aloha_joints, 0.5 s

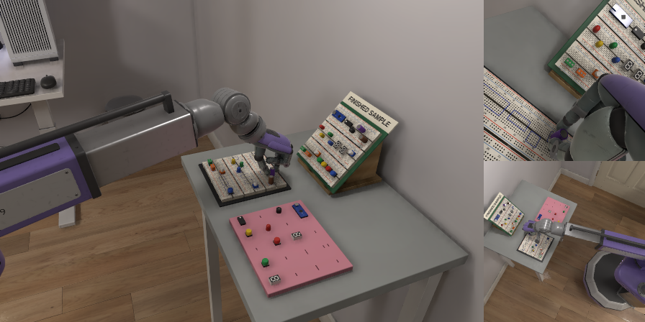R joints -30 95 177 -8 -58 13, 718 380 834, 0 0 -100, 95 32 0, 0, tips 16 36 122, 16 60 122, 7 33 79, -8 29 72, -18 31 64. Torso joints 480. Camera 597 -387 1379, 5 83 -56, 100 -7 -1
[-0.525, 1.655, 0.177, -0.137, -1.017, 0.230, 0.00, 0.016, 0.036, 0.122, 0.016, 0.060, 0.122, 0.007, 0.033, 0.079, -0.008, 0.029, 0.072, -0.018, 0.031, 0.064, 0.480]

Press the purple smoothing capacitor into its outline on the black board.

[-0.525, 1.651, 0.177, -0.137, -1.013, 0.231, 0.01, 0.017, 0.044, 0.119, 0.016, 0.053, 0.120, 0.007, 0.033, 0.076, -0.008, 0.029, 0.068, -0.017, 0.031, 0.062, 0.480]
